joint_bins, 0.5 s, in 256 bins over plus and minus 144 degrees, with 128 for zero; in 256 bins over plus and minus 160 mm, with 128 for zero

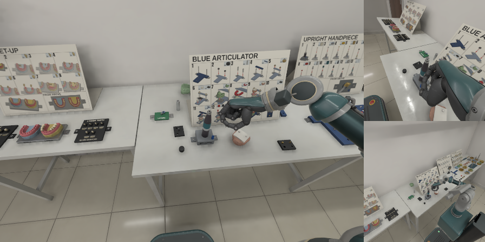R joints 28 75 -20 119 108 -64 3, 421 -192 137, -23 38 -90, 80 60 5, 0, tips 18 40 106, 20 50 107, 6 45 65, -11 42 57, -22 41 52. Torso joints 560. Base. Head -6 49. Camera 130 -12 519, 65 -6 -75, -10 -100 0

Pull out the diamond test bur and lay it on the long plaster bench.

115 136 125 138 109 145 119 0 128 128 128 128 128 128 128 128 128 128 128 128 128 128 128 128 128 128 128 128 128
